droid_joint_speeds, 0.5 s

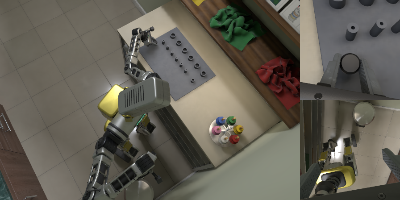R joints 141 49 -90 110 137 -112 71, 280 -189 474, 0 0 -100, 0 -100 0, 110. L joints -48 8 112 66 -102 81 -73, -214 632 51, 45 45 -77, 70 -71 -1, 32. Torso joints 464. Base. Camera 328 -242 1666, -18 27 -95, 82 57 1

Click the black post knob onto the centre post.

[0.00, 0.00, 0.00, 0.00, 0.00, 0.00, 0.00, 0.00, 0.19, -0.30, -0.17, 1.00, -0.06, 0.13, 0.46, 0.82, 0.001, 0.000, 0.000, 0.000]
